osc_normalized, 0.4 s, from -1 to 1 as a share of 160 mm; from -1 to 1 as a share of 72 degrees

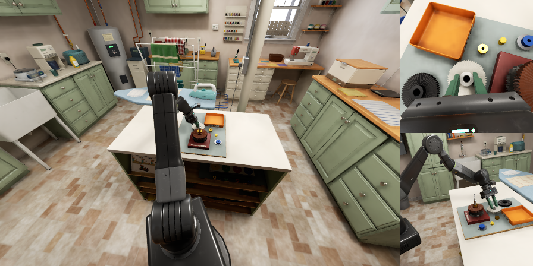R 643 -288 51, -5 -49 -87, -100 9 0, 31. Camera -88 -30 669, 70 -26 -67, -35 -94 0

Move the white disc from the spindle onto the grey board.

[0.001, -0.003, -0.049, 0.000, 0.000, 0.000, 0.05]
